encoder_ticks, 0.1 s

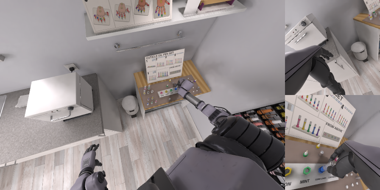R joints -15 37 76 2 -43 68, 345 -622 107, 0 0 -100, 59 -81 0, 3, tips 15 33 124, 21 58 126, 5 45 63, -12 43 56, -28 40 51. L joints -31 7 135 12 -68 -11, 300 260 230, 0 0 -100, -97 26 0, 96, tips 15 12 123, 26 -105 124, 5 -106 125, -16 -106 122, -40 -102 103. Torso joints 651. Base. Camera 206 -37 960, 31 -25 -92, -63 -78 0
1882,2474,2913,2074,1560,2822,3,15,33,124,21,58,126,5,45,63,-12,43,56,-28,40,51,1696,2122,3590,2189,1275,1929,96,15,12,123,26,-105,124,5,-106,125,-16,-106,122,-40,-102,103,651,0,0,2048

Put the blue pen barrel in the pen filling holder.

1890,2465,2896,2068,1571,2817,0,20,50,118,20,41,119,5,45,63,-12,43,56,-28,41,51,1696,2122,3590,2189,1275,1929,96,15,12,123,26,-105,124,5,-106,125,-16,-106,122,-40,-102,103,651,0,0,2048
